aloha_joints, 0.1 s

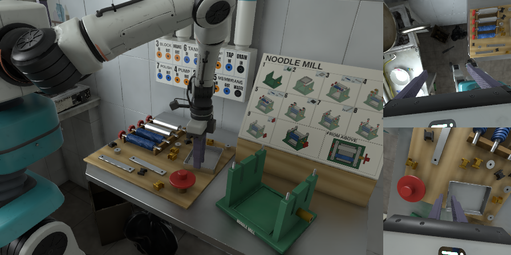R joints -58 137 13 103 -69 35 -67, 415 -365 51, 0 0 -100, 99 17 0, 26. L joints 132 55 -95 116 -55 105 -115, 331 230 406, 0 0 -100, 0 -100 0, 128. Torso joints 402. Base. Camera -250 -695 578, 77 42 -47, 49 -87 2
[2.311, 0.958, -1.663, 2.029, -0.951, 1.833, -2.005, 1.00, -1.017, 2.399, 0.225, 1.803, -1.199, 0.615, -1.163, 0.20, 0.402, 0.000, 0.000, 0.000]

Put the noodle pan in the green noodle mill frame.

[2.313, 0.955, -1.662, 2.024, -0.949, 1.837, -2.006, 1.00, -1.053, 2.388, 0.250, 1.796, -1.240, 0.614, -1.135, 0.20, 0.400, 0.000, 0.000, 0.000]
